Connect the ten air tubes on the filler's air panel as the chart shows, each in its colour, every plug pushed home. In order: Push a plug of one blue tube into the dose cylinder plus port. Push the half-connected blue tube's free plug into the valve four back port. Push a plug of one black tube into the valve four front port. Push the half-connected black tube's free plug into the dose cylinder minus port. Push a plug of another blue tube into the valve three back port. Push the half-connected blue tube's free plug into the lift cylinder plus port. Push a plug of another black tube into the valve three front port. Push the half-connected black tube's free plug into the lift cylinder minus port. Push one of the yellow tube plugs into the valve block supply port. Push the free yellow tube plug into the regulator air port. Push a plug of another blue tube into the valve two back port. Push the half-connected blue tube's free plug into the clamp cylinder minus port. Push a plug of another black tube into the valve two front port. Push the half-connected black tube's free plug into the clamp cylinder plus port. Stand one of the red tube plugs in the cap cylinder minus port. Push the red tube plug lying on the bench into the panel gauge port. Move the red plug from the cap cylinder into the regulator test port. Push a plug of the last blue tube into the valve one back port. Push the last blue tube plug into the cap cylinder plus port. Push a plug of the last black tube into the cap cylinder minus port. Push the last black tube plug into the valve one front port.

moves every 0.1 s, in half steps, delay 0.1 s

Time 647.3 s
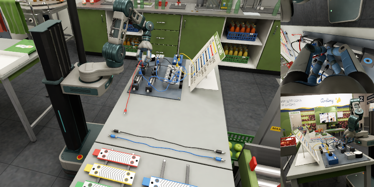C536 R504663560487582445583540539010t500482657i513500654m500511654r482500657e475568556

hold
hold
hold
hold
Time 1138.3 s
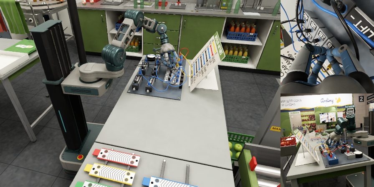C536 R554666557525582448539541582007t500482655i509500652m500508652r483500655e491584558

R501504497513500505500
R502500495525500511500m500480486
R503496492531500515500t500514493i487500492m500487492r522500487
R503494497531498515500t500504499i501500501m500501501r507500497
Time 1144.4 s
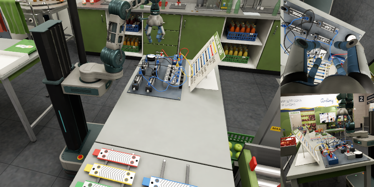C536 R521619572500600502566499575067t500456657i543500657m500543657r457500658e471564531

R468484521507526501500t500492500i509500500m500509500r491500500
R472488517506524499500t500495500i506500500m500506500r494500500
R479490512504520500500t500492500i509500500m500509500r491500500
R484494509503514501500e493500494
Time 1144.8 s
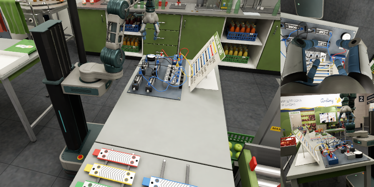C536 R515616576501600507578495562084t500449657i551500657m500551657r449500658e469564531

R492498506
Rm500502500
hold
hold
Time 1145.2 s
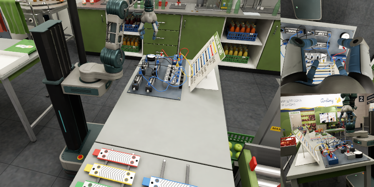C536 R514616577501600507580495560092t500445657i555500657m500555657r445500658e469564531

hold
hold
hold
hold
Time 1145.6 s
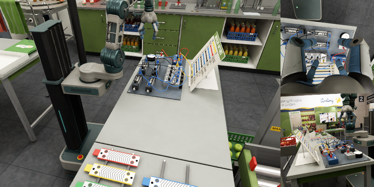C536 R514616577501600507580495560092t500445657i556500657m500555657r445500658e469564531

hold
hold
hold
hold
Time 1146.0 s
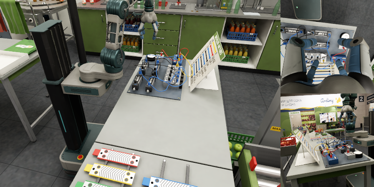C536 R514616577501600507580495560092t500445657i556500657m500555657r445500658e469564531

done
